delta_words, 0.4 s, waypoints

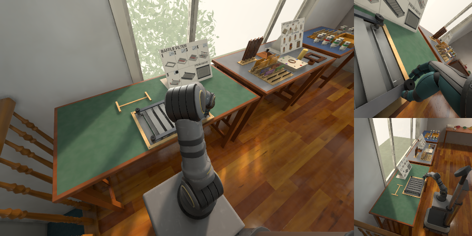R 184 596 563, 0 100 0, 54 0 84, 36, tips 13 15 105, 20 63 105, 6 64 106. Base. Camera 651, 0 76 65, 100 0 0

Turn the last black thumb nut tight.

R away 31 ccw 8 close 10t500500500i500499500m500500500 B500500500
